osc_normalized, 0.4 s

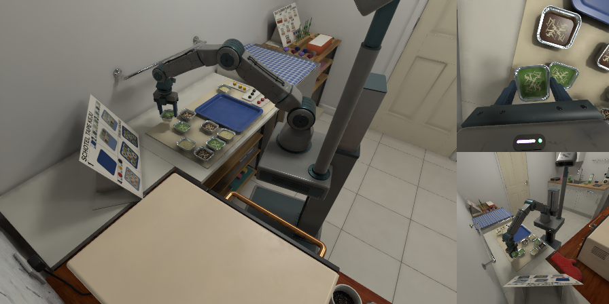R 703 53 92, 0 -1 -100, -99 -17 0, 69. Base. Camera 26 967 872, 25 -68 -69, -93 -38 3

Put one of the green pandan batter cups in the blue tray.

[-0.369, -0.627, -0.022, -0.001, 0.000, 0.704, -0.20, 0.000, 0.000, 0.000]
